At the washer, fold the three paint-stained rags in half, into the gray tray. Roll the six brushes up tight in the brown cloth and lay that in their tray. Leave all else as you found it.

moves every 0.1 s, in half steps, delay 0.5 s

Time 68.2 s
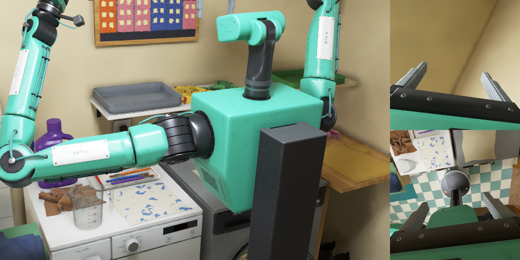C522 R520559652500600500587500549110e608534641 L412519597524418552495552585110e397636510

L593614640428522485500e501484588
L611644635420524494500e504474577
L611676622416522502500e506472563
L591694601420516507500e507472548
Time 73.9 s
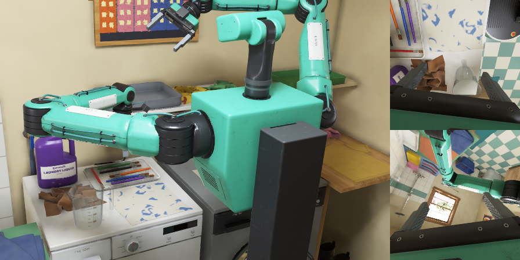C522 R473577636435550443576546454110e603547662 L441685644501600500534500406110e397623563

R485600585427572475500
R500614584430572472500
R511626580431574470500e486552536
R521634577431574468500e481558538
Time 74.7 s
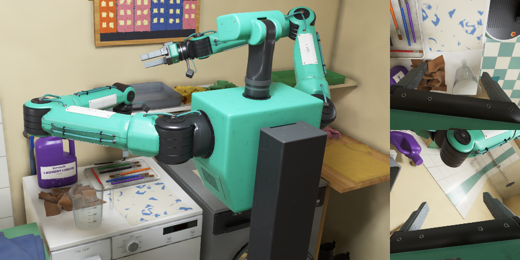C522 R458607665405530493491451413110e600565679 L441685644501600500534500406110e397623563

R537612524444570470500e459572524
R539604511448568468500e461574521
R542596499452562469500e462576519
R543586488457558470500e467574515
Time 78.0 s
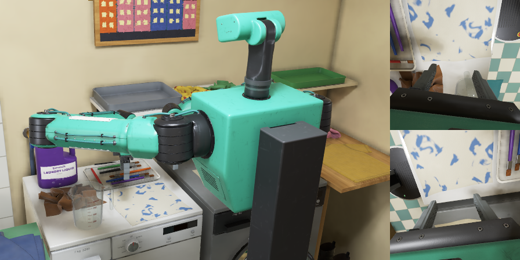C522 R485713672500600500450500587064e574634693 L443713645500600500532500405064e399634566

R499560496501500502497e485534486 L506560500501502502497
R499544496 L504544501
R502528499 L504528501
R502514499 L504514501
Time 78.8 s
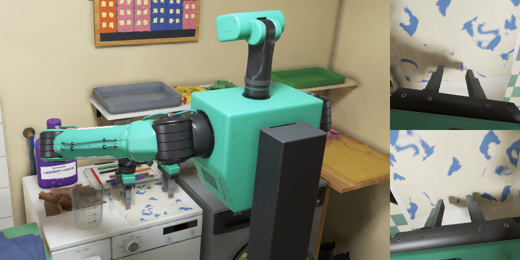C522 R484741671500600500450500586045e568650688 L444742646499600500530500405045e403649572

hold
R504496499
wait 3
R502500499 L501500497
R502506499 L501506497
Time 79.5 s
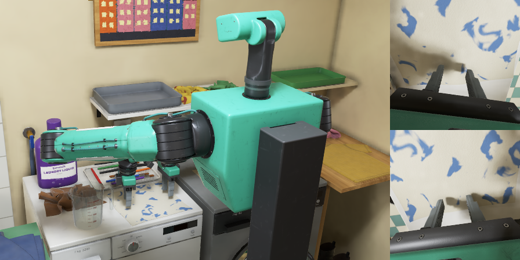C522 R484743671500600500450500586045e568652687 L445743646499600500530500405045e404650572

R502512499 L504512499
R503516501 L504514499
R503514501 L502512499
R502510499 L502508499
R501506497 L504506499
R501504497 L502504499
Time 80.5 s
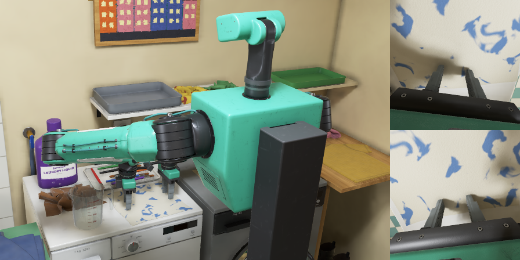C522 R484746672500600500450500586045e568654687 L445746646499600500530500405045e405652573

R502504499 L502506499
hold
L502504499
hold
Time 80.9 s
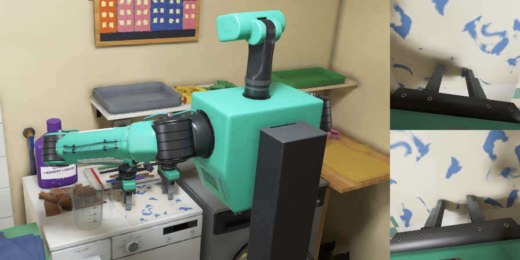C522 R484747672500600500450500586045e567655686 L445747646499600500530500405044e405653573

hold
R502504499498500501494 L502504499502500499495
hold
hold
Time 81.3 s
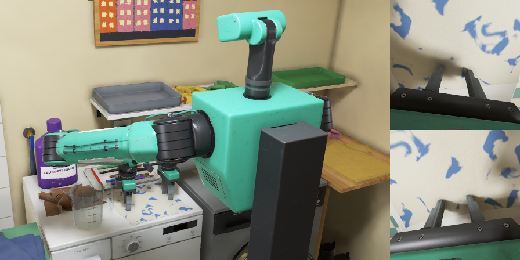C522 R484747672500600500450500586045e567655686 L445747646499600499531500405045e405653573

L502502499
R504504499500500500495 L502502499502500499494
L502504499
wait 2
R504506499499500498495 L502502499501500502495
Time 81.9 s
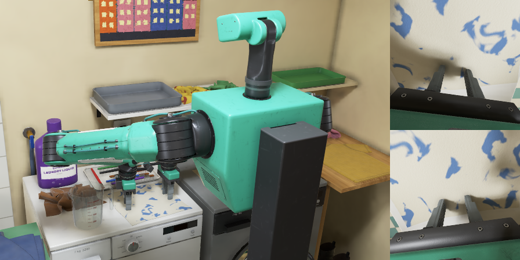C522 R483747672500600500450500586039e567655686 L445747646500600499531500405040e405653573

hold
R503504497 L502504499
hold
R504504499498500501494 L502504499500500500495
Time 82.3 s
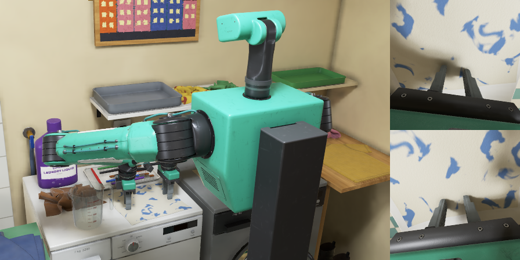C522 R483747672500600500450500586034e568655686 L445747646500600500531500405034e405653573

hold
R504506499500500500500 L502502499
hold
R503504497500500500495 L502504499502500499494
hold
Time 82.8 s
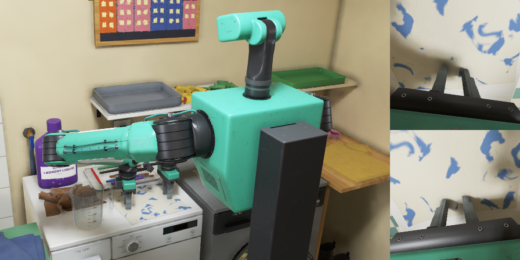C522 R483747672500600500450500587029e567655686 L445747646499600500531500405029e405653573

hold
hold
R504506499498500501495 L502504499500500500495
hold
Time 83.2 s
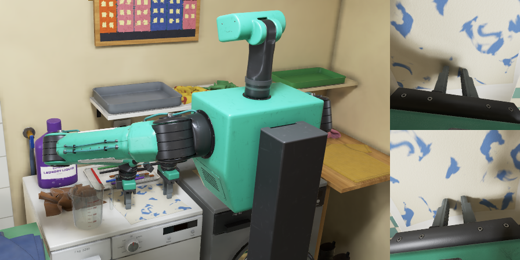C522 R483747672500600500450500586024e567655686 L445747646499600499531500405024e405653573

R504504499500500500494 L502502499500500500496
hold
R503506497499500498497 L500504500502500499497
hold
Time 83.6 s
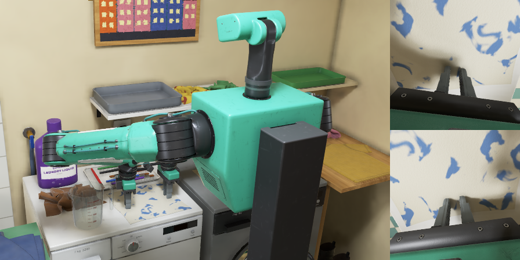C522 R483747672500600500450500586015e567655686 L445748646500600500531500405014e405653573

R504504499500500500505
hold
R502500499 L502498499
hold
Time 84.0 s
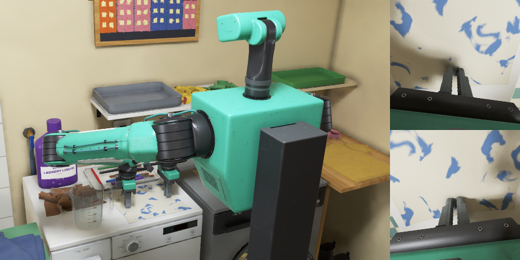C522 R483747672500600500450500586002e567655686 L445747646500600499531499405005e405653573

R502500499
hold
hold
R502496499 L502496499
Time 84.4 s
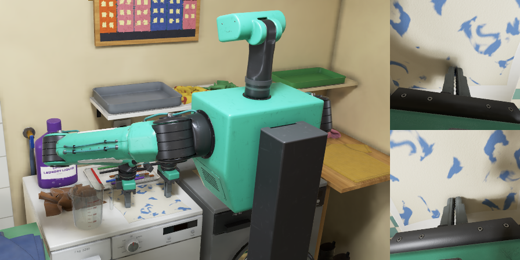C522 R483747672500600500450500586004e567655686 L445747646500600500531500405005e405653573

R502492499500500500504 L500492500500500500504
R502488499 L501488502
R504486499500500500519 L501486502500500500518
R504488499 L501488502
R502494499500500500525 L501492502500500500525
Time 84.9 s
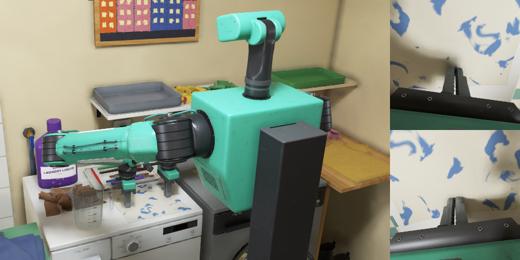C522 R483747672500600500450500586004e567655686 L445747646500600500531500405004e405653572

L501496504
R501498497500500500529 L499498504500500500529
L499500504
R504498499500500500516 L499498504501500502517
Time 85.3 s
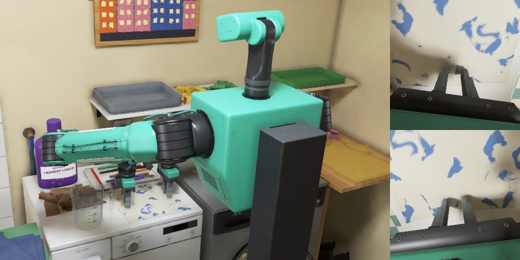C522 R483745672501600500450500586026e568654687 L444745647500600500531500405025e405652572

L499498504
L501498502500500500500
hold
L502498499
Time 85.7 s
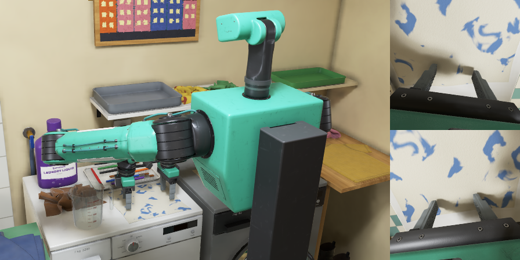C522 R483745672501600500450501586076e568654687 L444745648500600500531500405075e405652573

hold
hold
hold
R501504497 L502504499
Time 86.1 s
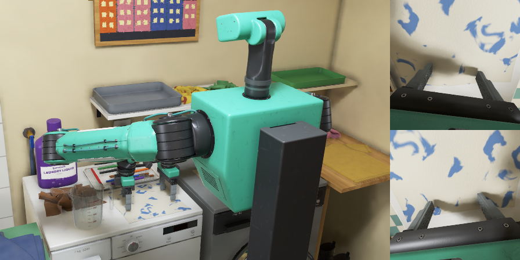C522 R483745672501600500450501586088e568654687 L443745649500600500531500405088e405652573

R501510497 L502510499
R502514499 L502512499
R502512499 L503512501
R504510499 L503510501
R504510499 L502508499
R504508499
hold
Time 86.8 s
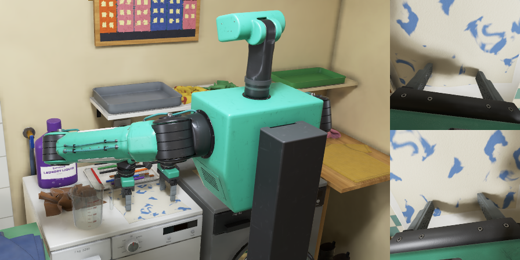C522 R483746671501600500450501587088e567654686 L443746649500600500531500405088e405653573

hold
L502506499
R504506499
hold
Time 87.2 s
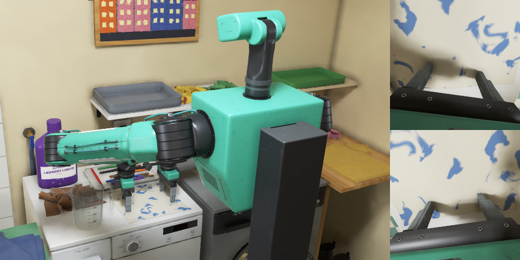C522 R483747672500600500450500586088e567655686 L443748649500600499531499405088e406653574

hold
R504506499500500500496 L502504499503500501496
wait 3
R504506499498500501497 L502506499502500499497
hold
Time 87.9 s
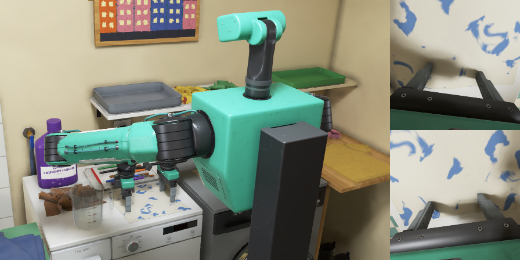C522 R483747672500600501450500587088e567655686 L443748649500600499531499405088e406653574

hold
hold
R504508499499500498497 L502504499503500501496
hold
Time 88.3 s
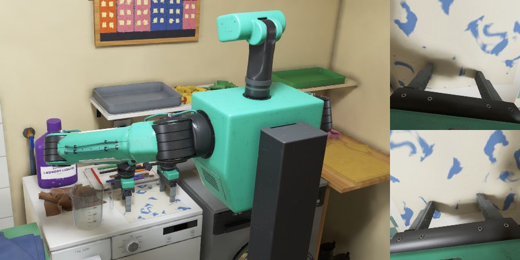C522 R483747672500600501450500586081e567655686 L443748649500600499531499405082e406653574

L503506501
R506506498
R506506498498500501496 L502506499502500499497
hold
R503508497 L500504500
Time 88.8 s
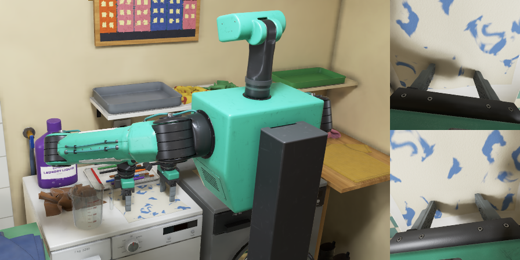C522 R483747672500600500450500586078e567655686 L443748649500600499531499405078e406653574

hold
R504506499499500498497 L502506499503500501496
hold
hold
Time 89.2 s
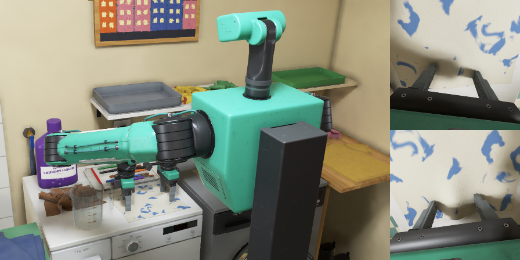C522 R483747672500600500450500586074e567655686 L443748649501600499531499405075e406653574

hold
R503508497500500500497 L502506499502500499497
hold
R506506498 L500504500
hold
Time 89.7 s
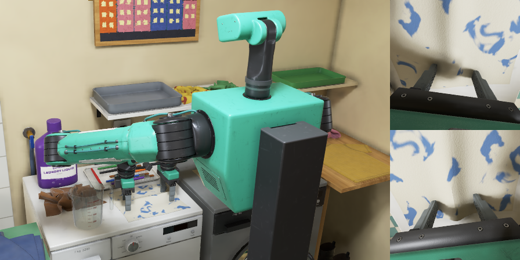C522 R483747672500600500450500586072e567655686 L443748649500600499531499405071e406653574

R504506499498500501496 L500506500503500501497
L502506499
hold
R503508497
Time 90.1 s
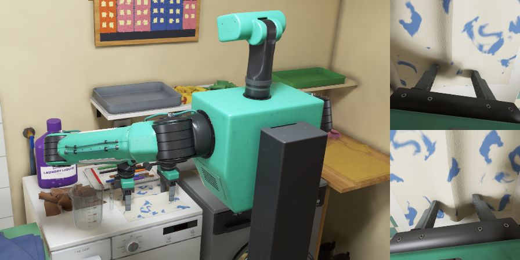C522 R483747672500600501449500586069e567655686 L443748649501600499531499405069e406654574

R503508497499500498497 L502506499501500502496
hold
L500504500502500499500
R506506498
R504506499500502500497 L502506499503500501497
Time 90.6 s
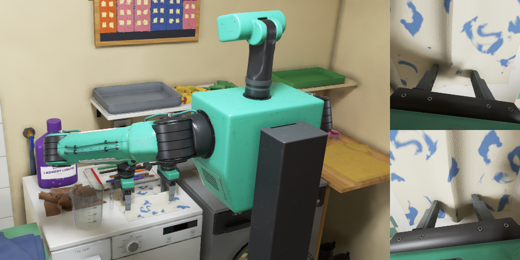C522 R483747672500600500449500586065e567655686 L443748649500600499531499405066e406654574

hold
hold
R504508499
R504508499498500501497 L502506499502500499497
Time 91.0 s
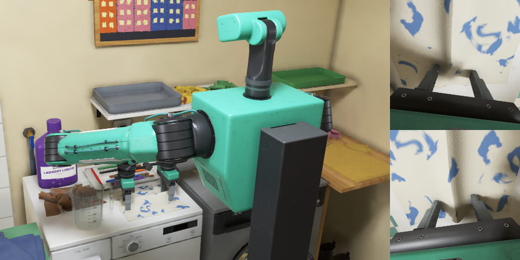C522 R483747672501600500449500586062e567655686 L443748649500600499531499405062e406654574

L502506499502500499497
hold
R506506498
R506506498499500498496 L500506500503500501496
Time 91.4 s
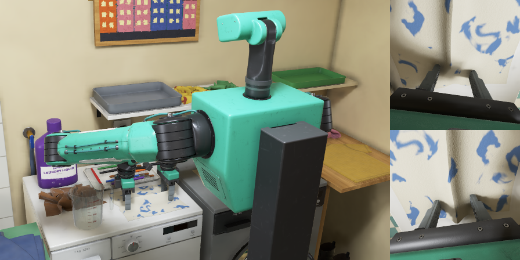C522 R483747672500600501450500587059e567655686 L443748649500600499531499405059e406654574

R504508499
hold
L502504499
R504506499500500500497 L502506499500500500497
hold
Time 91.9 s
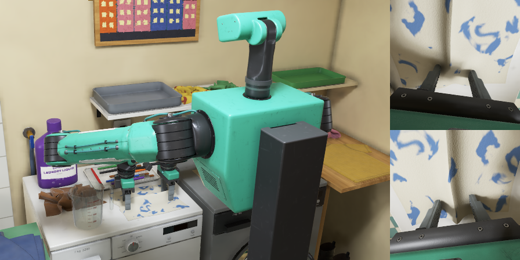C522 R483747672500600500450500587056e567656686 L443748649500600499531499405056e406654574

hold
R504508499
hold
hold
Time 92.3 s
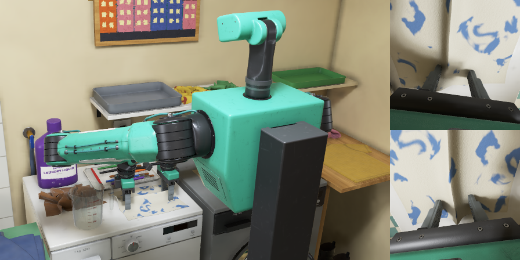C522 R483747672500600500450500586052e567656686 L443747649500600500531500405052e406654574

R504508499498500501494 L500506500502500499494
L500506500500500500500
R506506498500500500492 L502506499500500500495
L502506499500500500500
R504508499
hold
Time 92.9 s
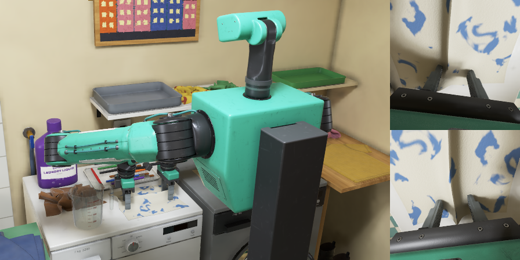C522 R483747672500600501450500586050e567656686 L443748649500600499531499405050e406654574

R504506499499500498496 L501506497500500500495
hold
R504508499
hold
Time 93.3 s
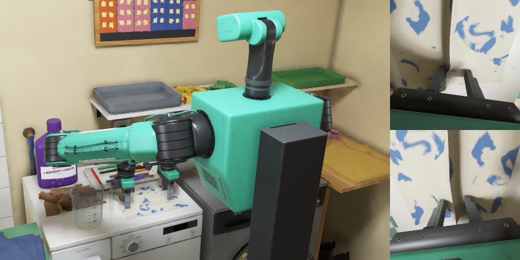C522 R483747672500600500450500586038e567656686 L443748649501600499531499405039e406654574

R506506498500500500495 L501506497500500500494
hold
R504508499
hold
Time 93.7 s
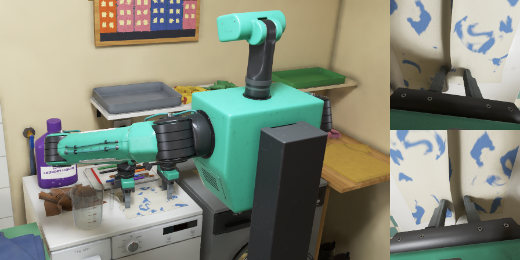C522 R483747672501600500449500586034e567656686 L443748649501600499531499405035e406654574

R506508498498500501495 L501506497500500500494
hold
R504506499
R504506499499502498500
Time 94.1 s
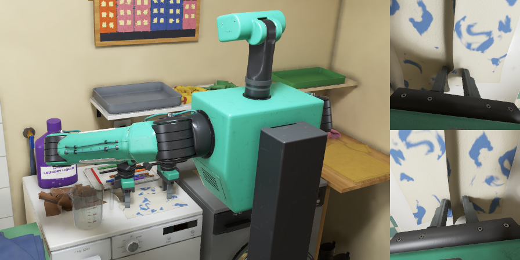C522 R483747672500600501449500586029e567656686 L443748649501600499531499405030e406654574

R504508499499502498494 L499508498500500500494
hold
R506506498500500500500 L501506497
hold
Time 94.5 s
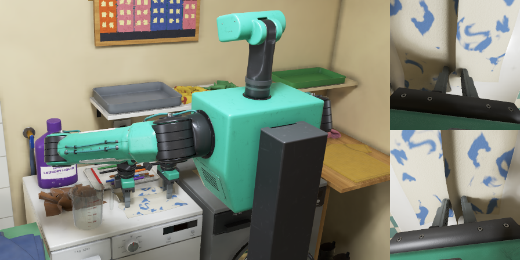C522 R483747672500600500449500586025e568656686 L443748649501600499531499405024e406654574

R506508498500500500495 L499506498500498500495
hold
hold
hold
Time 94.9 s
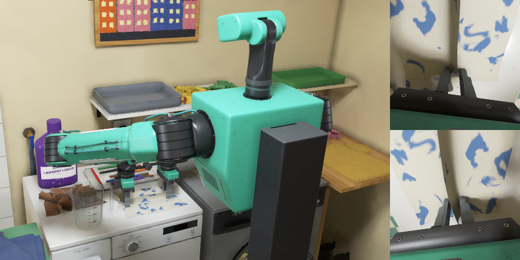C522 R483747672500600500450500587019e567656686 L443748649501600499530499405019e406654574

R504506499499500498495 L501506497501500502495
hold
R504508501
hold
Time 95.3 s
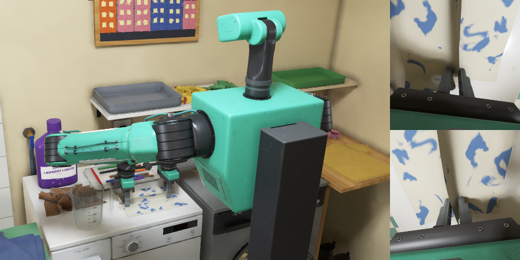C522 R483747671500600500450500586015e568656686 L443748649501600499531499405015e406654574

R504506499500500500497 L501508497498500501497
R504506499500500500497
R504508499 L499506498
hold
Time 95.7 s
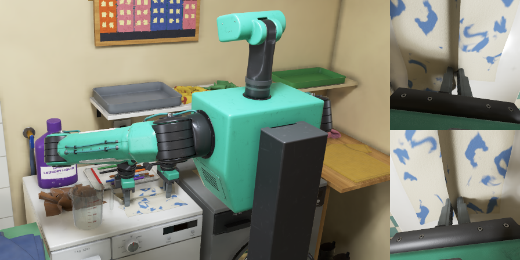C522 R483747671501600500450500586010e567656686 L443748649501600499531499405010e406654574

hold
R504506499 L499506498500500500500
hold
R504506499500500500495
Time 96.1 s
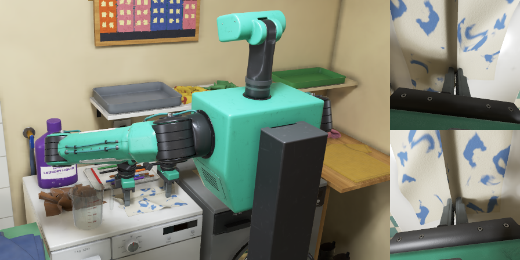C522 R483747672500600500450500586005e567656686 L443747649501600499531499405005e406654574

hold
R504508499
hold
hold
R504506499
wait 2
R504508499
hold
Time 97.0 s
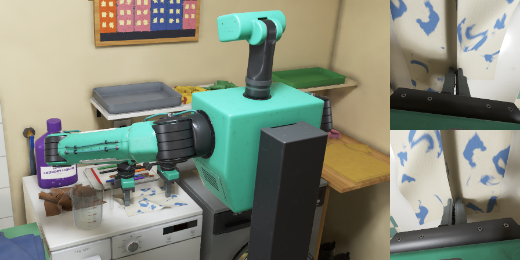C522 R483747672500600501449500586003e567656686 L443747649501600499531499405005e406654574

R504506499
hold
hold
R504508499
hold
R504506499
hold
hold
hold
R504508499
hold
R504506499
hold
hold
R504508499
hold
R504506499
hold
hold
hold
R504508499
hold
R504506499
hold
hold
hold
R504508499
hold
R504506499
hold
hold
hold
R504508499
hold
R504506499
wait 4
R504508499
hold
hold
hold
R504500499 L499500496
R504494499 L499494496
R504480499 L501480497501500502495
R504464499500502500500 L503464497501498502500
R504452499 L503450497
R504448499 L503446497502498499500
R504446501498500501500 L501446497502498499500
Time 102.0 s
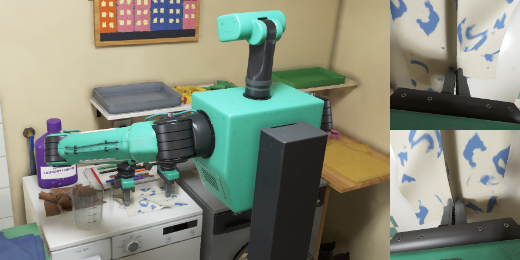C522 R483747671500600500449500586003e567656686 L443747649501600499531499405004e406654574

R502446499 L502446499501496502500
R503446501e499466509 L502446499
R504448501e501468508 L502446499500494500500
R505446503500502500500e502472508 L502446499500492500500
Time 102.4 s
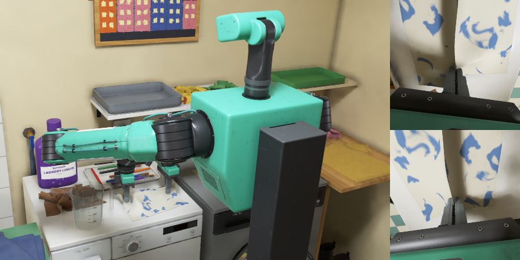C522 R483741671500600500450500587003e569653687 L443741649500600499532499405002e404651573

R505446503 L503446501500490500500
R504446505 L503446501500490500500e497474505
R505448503 L504446501500490500500
R505446503 L503446501501488502500
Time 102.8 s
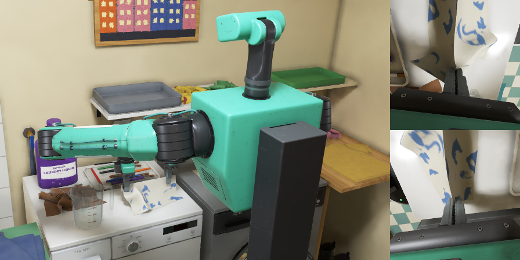C522 R483730672500600499450501587003e570647690 L443730649500600500534500406002e402646571

R506448504 L503448501500488500500
R505452503 L503452501498490501500
R505460503 L502460499498492501500
R503470503 L502470499501494502500
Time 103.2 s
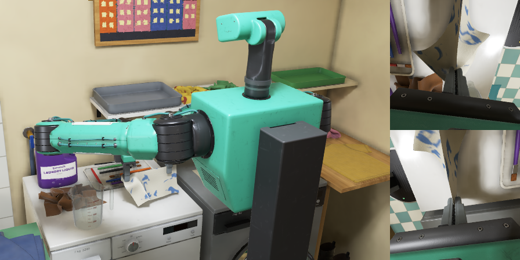C522 R484718672500600499451501587003e572640692 L443719649500600500540500408002e401641570

R503480501 L500480500
R504492501 L500490500500498500500
hold
L501500497
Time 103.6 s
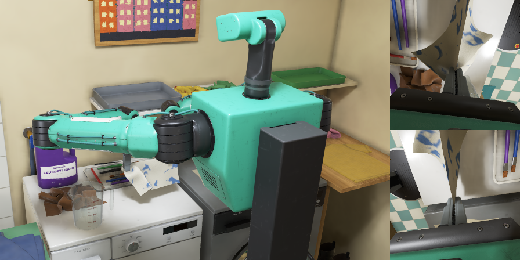C522 R484708673500600499451501587003e573635693 L444708650500600500547500412002e400636570

R504500499
hold
hold
hold
